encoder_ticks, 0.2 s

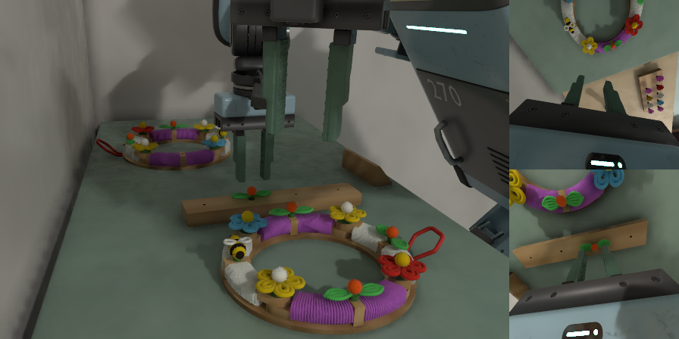R joints 135 12 -107 104 -81 73 -12, 441 1 68, 0 0 -100, 98 19 1, 29. L joints 139 63 -86 116 105 -103 116, 443 305 220, 1 0 -100, -87 49 -1, 36. Torso joints 325. Base. Camera 533 656 305, -13 -93 -33, -99 14 2
3584,2186,828,3229,1121,2879,1907,29,3627,2760,1072,3367,3243,877,3365,36,325,0,0,2048

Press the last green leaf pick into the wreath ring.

3562,2183,816,3220,1105,2866,1904,29,3627,2760,1072,3367,3244,877,3365,36,325,0,0,2048
